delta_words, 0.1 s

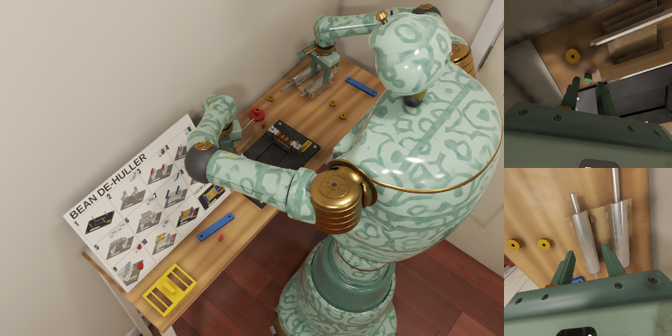R 241 1223 1197, 1 100 0, -65 0 76, 47. L -84 1233 874, 0 100 0, 96 0 29, 29. Base. Camera 1286, 0 83 55, 100 0 0

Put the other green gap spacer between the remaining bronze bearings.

R right 0 L down 4 tipaway 0 B500500500
